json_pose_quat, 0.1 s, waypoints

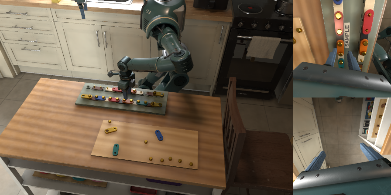R 525 -185 269, 0 0 -100, 0 100 0, 110. L 251 402 77, 0 1 -100, -45 -89 -1, 34. Base. Camera 192 1400 1043, -3 -71 -71, -100 5 0
{"right": {"position": [0.525, -0.185, 0.269], "rotation": [0.000, 0.000, -1.000, 0.000], "gripper": 0.110}, "left": {"position": [0.251, 0.402, 0.077], "rotation": [0.003, -0.972, 0.233, 0.000], "gripper": 0.034}, "base": [0.000, 0.000, 0.000]}

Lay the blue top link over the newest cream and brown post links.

{"left": {"position": [0.195, 0.485, 0.077], "rotation": [0.001, -0.935, 0.355, 0.003], "gripper": 0.035}}
